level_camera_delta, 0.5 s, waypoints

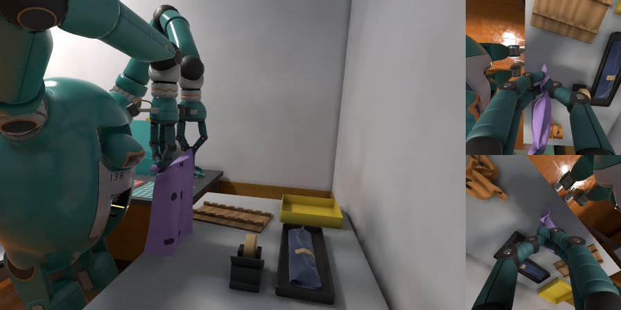R -156 138 691, -1 100 0, -59 0 81, 0, tips 0 -4 145, 12 -1 144, -12 7 147. L -118 139 893, 2 100 9, 99 0 -16, 0, tips 0 5 145, 12 -5 147, -12 -2 147. Base. Camera 420, 1 17 99, 100 -5 0

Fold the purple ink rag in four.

R486519501500500500500t500515492i500494497m500485493 L487519503499500500500t500486492i500513494m500513494 B500500500
